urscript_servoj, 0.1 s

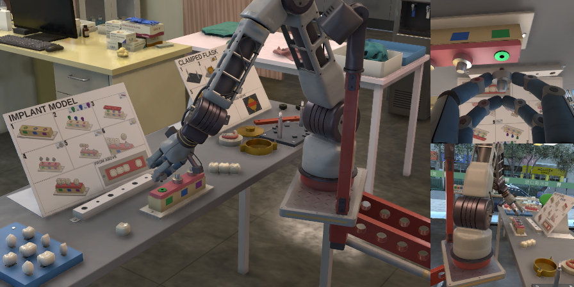R joints -55 22 122 -64 46 38, 709 315 112, 62 -22 -75, 36 93 2, 24, tips 19 -20 147, 18 20 147, -18 6 142, -18 -7 142. Torso joints 369. Base. Camera 82 1785 826, 28 -88 -37, -95 -30 0
servoj([-0.9684, 0.3799, 2.1215, -1.1177, 0.7945, 0.6572])
rq_move(207)
set_thumb([0.019, -0.020, 0.147])
set_index([0.018, 0.020, 0.147])
set_middle([-0.018, 0.006, 0.142])
set_ring([-0.018, -0.007, 0.142])
set_torso([0.369])
set_base([0.000, 0.000, 0.0000])

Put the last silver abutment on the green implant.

servoj([-0.9747, 0.4022, 2.1258, -1.1485, 0.7902, 0.6721])
rq_move(237)
set_thumb([0.019, -0.008, 0.142])
set_index([0.018, 0.001, 0.141])
set_middle([-0.018, 0.003, 0.141])
set_ring([-0.018, -0.005, 0.142])
set_base([0.000, 0.000, -0.0001])
